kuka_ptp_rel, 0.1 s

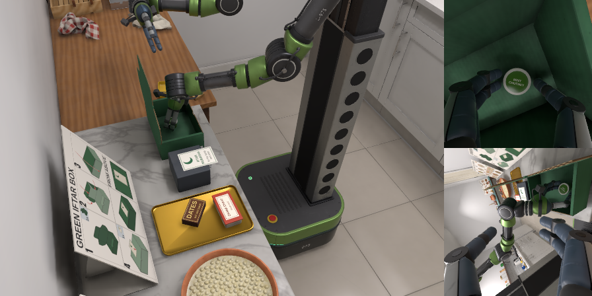R joints 21 19 74 105 -106 108, 549 -167 1119, -6 90 -44, -17 -44 -88, 71, tips 0 -45 145, 12 44 146, -12 43 146. L joints -22 18 60 43 -76 66, 541 -48 850, 21 -12 -97, -51 -86 0, 53, tips 0 35 145, 12 -34 147, -12 -35 147. Torso joints 775. Base. Camera 753 1055 1837, -24 -65 -72, -94 35 0

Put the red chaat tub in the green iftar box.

R: GRIP(71.8)
L: PTP_REL {A1 0.06, A2 -1.04, A3 3.59, A4 -0.34, A5 -1.10, A6 2.64}
L: GRIP(54.1)
